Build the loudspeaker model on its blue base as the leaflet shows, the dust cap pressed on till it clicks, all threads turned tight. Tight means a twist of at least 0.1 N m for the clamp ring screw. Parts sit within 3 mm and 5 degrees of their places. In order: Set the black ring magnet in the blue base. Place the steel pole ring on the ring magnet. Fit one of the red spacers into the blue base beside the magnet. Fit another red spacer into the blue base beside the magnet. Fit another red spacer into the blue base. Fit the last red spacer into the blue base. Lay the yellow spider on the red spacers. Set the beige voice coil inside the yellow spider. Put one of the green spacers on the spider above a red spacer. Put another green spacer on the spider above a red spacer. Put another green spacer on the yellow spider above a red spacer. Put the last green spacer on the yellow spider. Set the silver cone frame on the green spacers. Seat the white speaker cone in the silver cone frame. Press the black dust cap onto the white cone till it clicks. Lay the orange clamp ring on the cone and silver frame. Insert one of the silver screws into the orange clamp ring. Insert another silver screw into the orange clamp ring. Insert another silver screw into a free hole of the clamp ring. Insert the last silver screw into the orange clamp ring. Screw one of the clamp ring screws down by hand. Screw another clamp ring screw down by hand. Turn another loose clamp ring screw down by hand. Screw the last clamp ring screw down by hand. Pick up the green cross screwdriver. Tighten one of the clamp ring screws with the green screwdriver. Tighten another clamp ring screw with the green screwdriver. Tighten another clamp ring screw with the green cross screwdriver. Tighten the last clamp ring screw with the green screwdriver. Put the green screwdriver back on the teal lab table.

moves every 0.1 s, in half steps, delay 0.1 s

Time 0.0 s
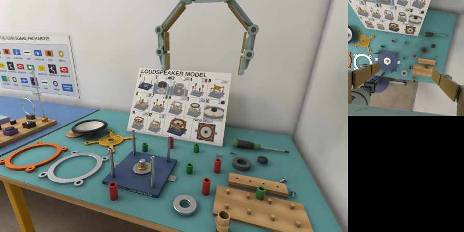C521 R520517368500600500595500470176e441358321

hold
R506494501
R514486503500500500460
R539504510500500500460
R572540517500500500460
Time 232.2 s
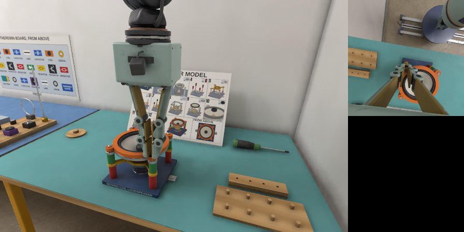C521 R491560349500600500406500535010e427382311

R500498500500574500500
R500498500500544500500
R500498500500514500500
hold
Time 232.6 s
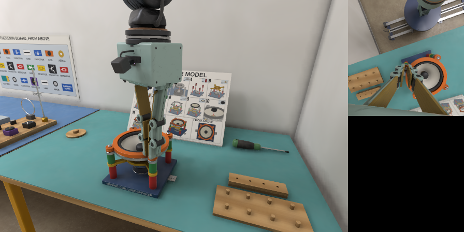C521 R490560349500600500429500571010e427382312

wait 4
R500496500
hold
hold
R500496500500500500508
hold
hold
hold
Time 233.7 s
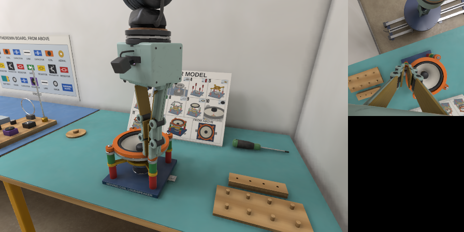C521 R490560349500600500429500570013e427382312

hold
hold
R500502500500492500500
R500500500500464500500
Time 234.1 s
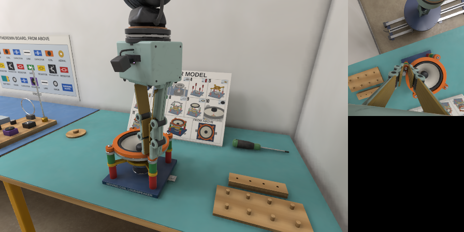C521 R490559349500600500429500570018e427382311

R500496500500434500500
R500496500500420500500
R500498500500418500500
R500502500500420500500
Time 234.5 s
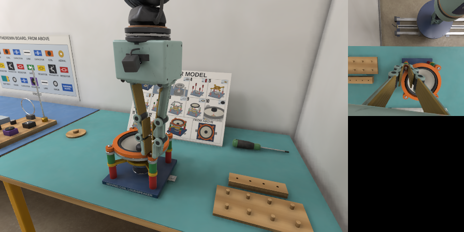C521 R490559349500600500407500536018e427382311

R500500500500420500500
R500500500500420500500
R500500500500418500500
R500500500500418500500
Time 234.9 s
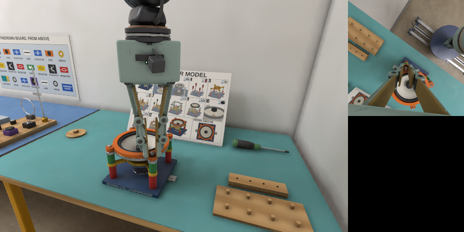C521 R490559349500600500403500476018e427382311

R500500500500420500500
R500500500500420500500
R500500500500420500500
R500500500500420500500
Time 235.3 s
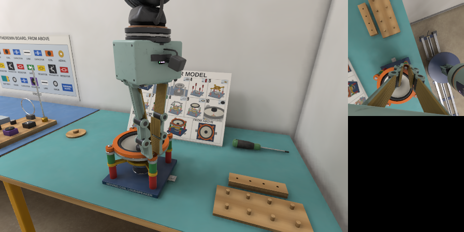C521 R490559349500600501434500425018e427382311

R500500500500420500500
R500500500500420500500
R500500500500418500500
R500500500500418500500
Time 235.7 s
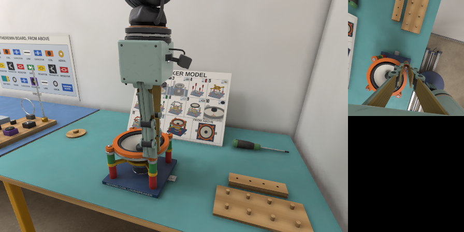C521 R490559349500600501497501400018e427382311

R500500500498420500500
R500500500498420500500
R500500500500420500500
R500500500500420500500
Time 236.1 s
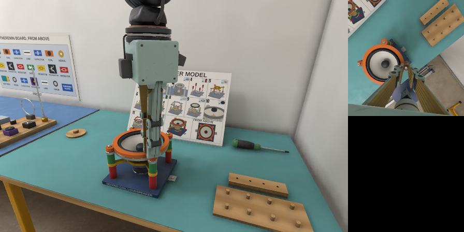C521 R490559349500600500555500416018e427382312

R500500500500420500500
R500500500500418500500
R500500500500418500500
R500500500500420500500
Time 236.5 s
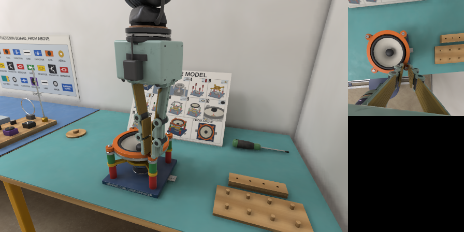C521 R490559349500600500590500456018e427382312

R500500500500420500500
R500500500500420500500
R500500500500420500500
R500500500500420500500
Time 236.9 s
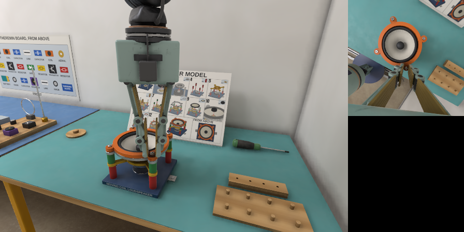C521 R490559349500600500599500515018e427382312

R500502500500418500500
R500504500500420500500
R500504500500420500500
R500502500500420500500
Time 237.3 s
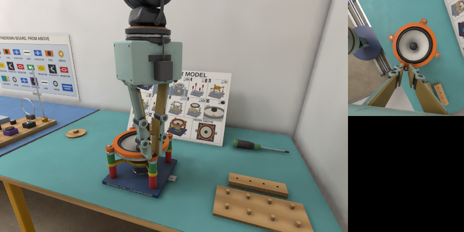C521 R490559349500600500567500574018e427382312

R500500500500420500500
R500500500500420500500
R500500500500418500500
R500500500500418500500
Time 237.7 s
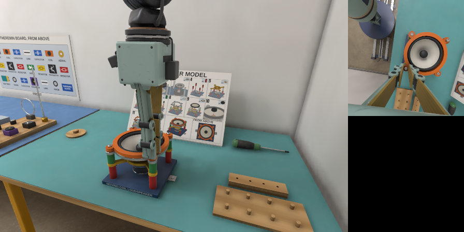C521 R490559349500600500513500599018e427382312

R500500500500432500489
R500500500500464500500
hold
hold
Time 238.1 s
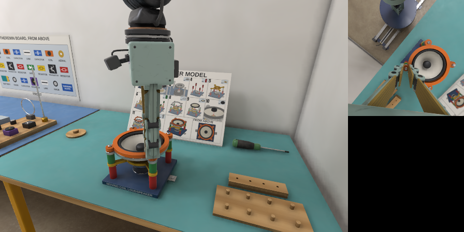C521 R490559349500600500473500596010e427382312

hold
hold
R500500500500512500500
R500500500500544500500
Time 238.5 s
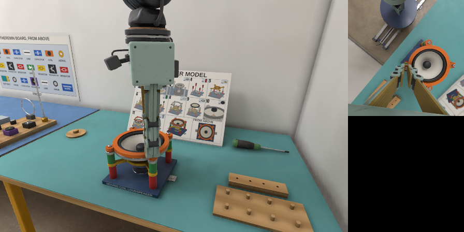C521 R490559349500600500477500597010e427382312

R500500500500570500500
R500500500500580500500
R500500500500580500500
R500500500500582500500
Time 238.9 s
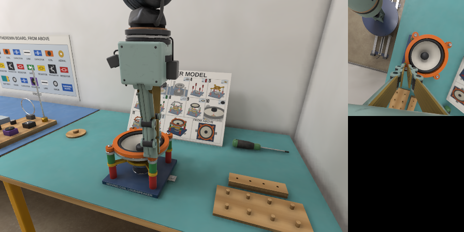C521 R490559349500600500525500597010e427382312

R500500500500582500500
R500500498500580500500
R500500498500580500500
R500500498500580500500
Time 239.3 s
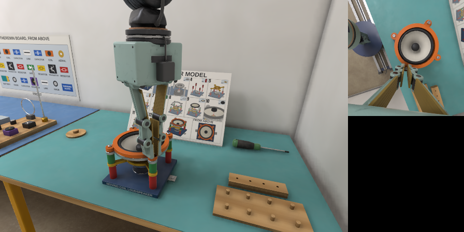C521 R490560349500600500581500559010e427382312

R500500498500580500500
R500500498500582500500
R498500498500582500500
R498500498500580500500
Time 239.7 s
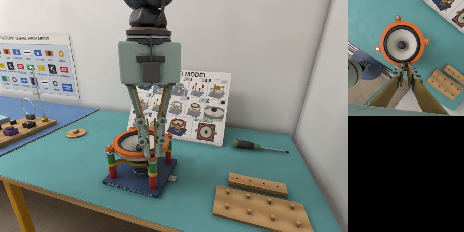C521 R491560349500600500600500502010e427382312

R498500498500580500500
R498500498500580502500
R498500498500582502500
R498500498500582500500
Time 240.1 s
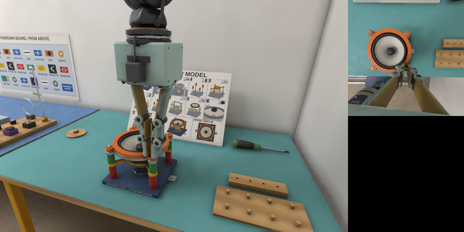C521 R491560349500600500587500451010e428382312

R498500500498580500500
R498500500500580502500
R498500500500580502500
R498500498502580500500
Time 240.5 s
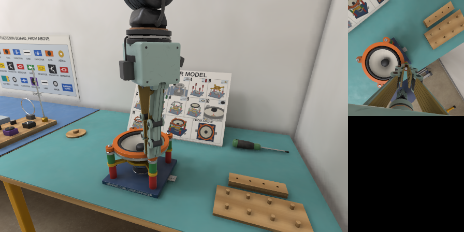C521 R491560349500600500543500410010e427382312

R498500500500580500500
R498500500500582502500
R498500500500582502500
R498500500500580500500
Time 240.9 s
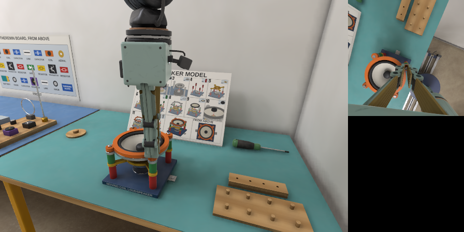C521 R491560349500600500484500401010e428382312

R498500500500580500500
R498500500500580500500
R498500500502582500500
R498500500502582500500
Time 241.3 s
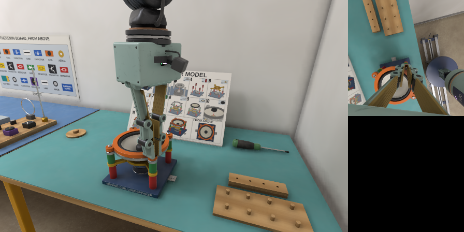C521 R491560349501600500425500434010e427382312

R498500500500580500500
R498500500500580502500
R500500500500580502500
R500500500502582500500
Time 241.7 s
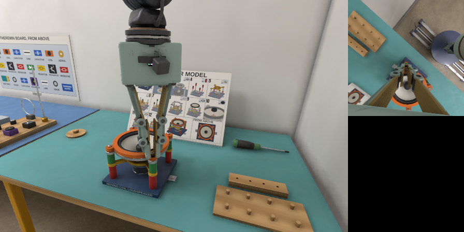C521 R491560349500600500401500488010e428382312

R498500500500582498500
R500500500500580500500
R500500500500580502500
R500500500500582500500
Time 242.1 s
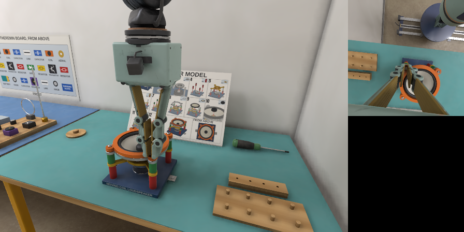C521 R491560349500600500408500540010e427382312

R500500500500564498500
R500500500500530500500
hold
R500500500500500500500
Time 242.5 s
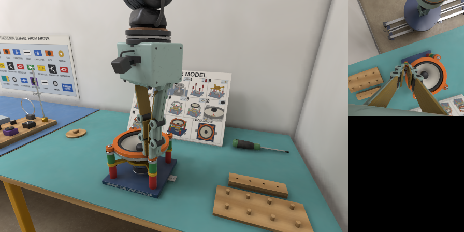C521 R490560349499600500429500570010e428382312

hold
hold
R500500500498500500510
R500500500498500500508
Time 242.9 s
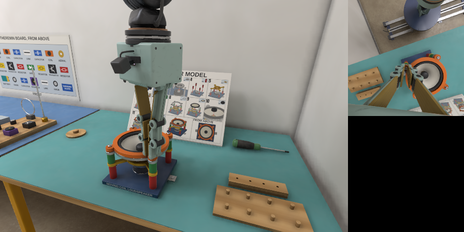C521 R490560349500600500429500570010e427382311

R500500500500500500500
hold
R500500500500482500500
R500498502500450500500
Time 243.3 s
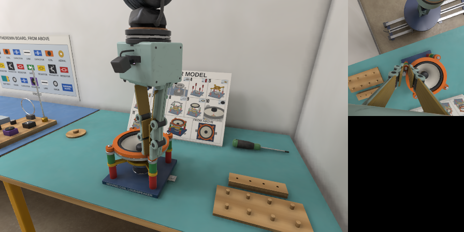C521 R490560349500600500428500569018e427382312

R500496500500426500500
R500498500500418500500
R500500500500418500500
R500500500500420500500
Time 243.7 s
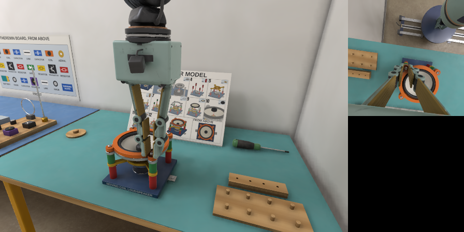C521 R490559349500600500403500522018e427382312

R500500500500420500500
R500500500500420500500
R500500500500420500500
R500500500500420500500
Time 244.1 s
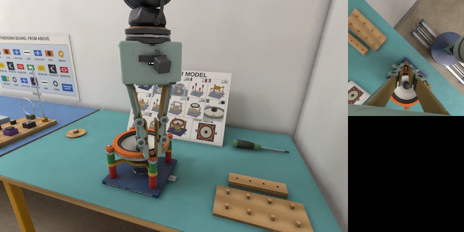C521 R490559349500600500410500456018e427382311

R500500500500420500500
R500500500500420500500
R500500500500418500500
R500500500500418502500
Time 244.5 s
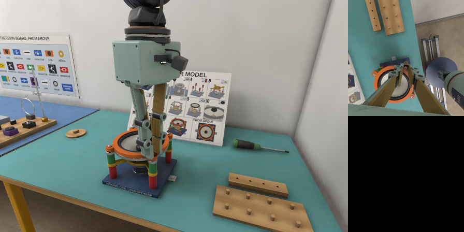C521 R490559349500600500445500416018e427382311

R500500500500420502500
R500500500500420500500
R500500500500420500500
R500500500500420500500
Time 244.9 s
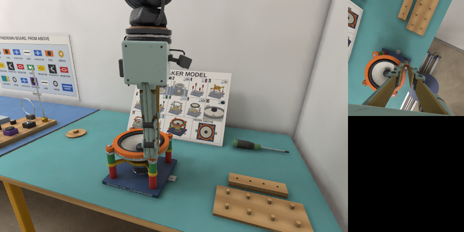C521 R490559349500600500511500401018e427382312

R502500500500420500500
R500500500500420500500
R500500500500420500500
R500500500500420500500
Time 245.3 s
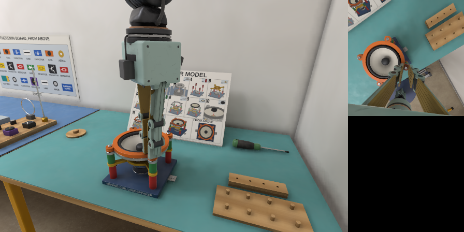C521 R490559349500600500559500420018e427382312

R500500500500418500500
R500500500500418500500
R500500500500420500500
R500500500500420500500
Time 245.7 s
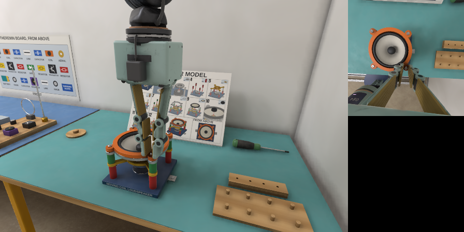C521 R490559349500600500597500475018e427382312

R500500500500420500500
R500500500500418500500
R500500500500418500500
R500500500500420500500
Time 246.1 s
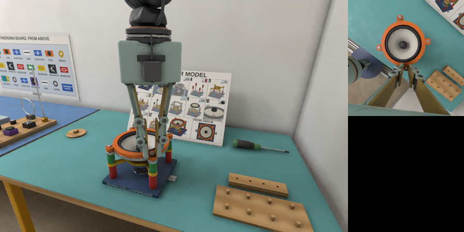C521 R490559349500600500593500536018e427382312

R500502500500420500500
R500502500500420500500
R500502500500420500500
R500502500500420500500
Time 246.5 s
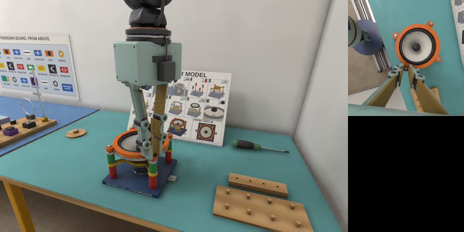C521 R490559349500600499563500578018e427382312

R500500500500418500500
R500500500500420500500
R500500500500420500500
R500500500500420500489
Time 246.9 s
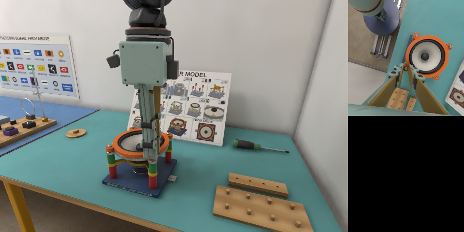C521 R490559349500600500499500600018e427382312

R500500500500444500500
R500500500500476500500
hold
hold
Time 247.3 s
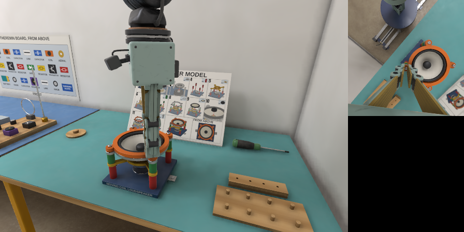C521 R490559349500600500473501596010e427382312

R500500500500526500500
R500500500500558500500
R500500500500576500500
R500500500500582500500
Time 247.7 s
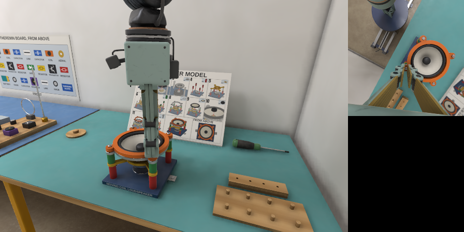C521 R490560349500600499501501600009e427382312

R500500500500582500500
R500500500500580500500
R500500500500580500500
R500500498500582500500
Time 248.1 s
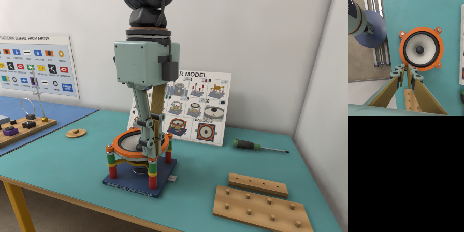C521 R490560349500600500558500581009e428382312

R500500498500582500500
R500500498500580500500
R498500500500580500500
R498500500500582500500
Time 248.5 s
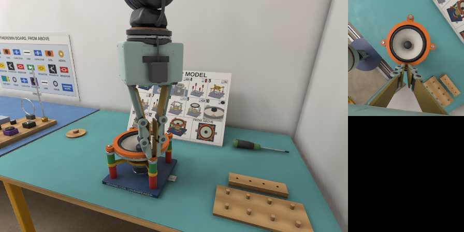C521 R491560349500600500596500526009e428382312

R498500498500582500500
R498500498500580500500
R498500498500580500500
R498500500500580500500
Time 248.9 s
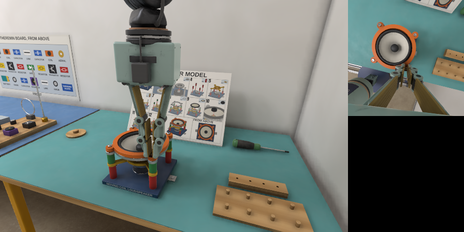C521 R491560349500600500594500466009e427382312

R498500500500580502500
R498500500500580502500
R498500500500580502500
R498500500500582500500
